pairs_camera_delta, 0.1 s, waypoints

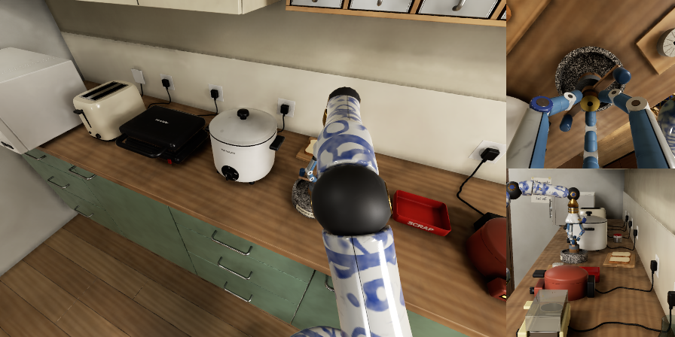R 214 25 708, 0 72 69, -19 68 -71, 29, tips 0 -23 147, 19 11 147, -19 11 147. Base. Camera 630, 0 -73 -69

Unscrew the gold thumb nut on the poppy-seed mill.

position x=+0 y=+0 z=+0 rotation rx=+0.0 ry=-14.2 rz=-13.4 grip=-20 thumb thumb_x=+0 thumb_y=+10 thumb_z=-4 index index_x=-13 index_y=-7 index_z=-7 middle middle_x=+13 middle_y=-7 middle_z=-7 | base forward=+1 left=+0 turn_left=+0.0
